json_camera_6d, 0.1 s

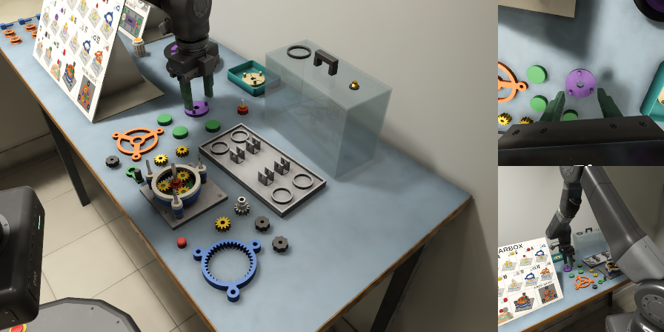R -116 -158 949, 1 74 68, 62 -54 57, 57. Base. Camera 567, -1 -73 -68
{"arm": {"position": [-0.116, -0.158, 0.949], "rotation": [-0.788, -0.410, 0.459, 0.615, -0.539, 0.575], "gripper": 0.057}, "base": [0.000, 0.000, 0.000]}

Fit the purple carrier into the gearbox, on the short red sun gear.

{"arm": {"position": [-0.116, -0.148, 0.959], "rotation": [-0.788, -0.410, 0.459, 0.616, -0.540, 0.574], "gripper": 0.057}, "base": [0.000, 0.000, 0.000]}
